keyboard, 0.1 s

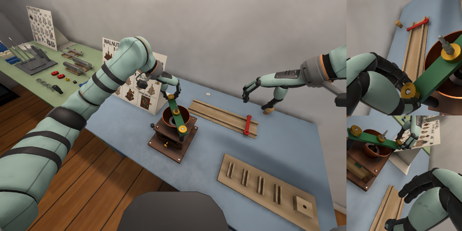R 246 254 239, 1 100 1, -77 0 64, 38, tips 12 14 104, 18 64 105, 4 64 105. L -10 333 346, -1 100 -1, -97 -1 -23, 19, tips 13 -22 104, 17 -56 105, 3 -53 106. Base. Head 0 43. Camera 515, 0 80 60, 100 0 0

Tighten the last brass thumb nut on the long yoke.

L> e10 x15 middle 0 0 -1
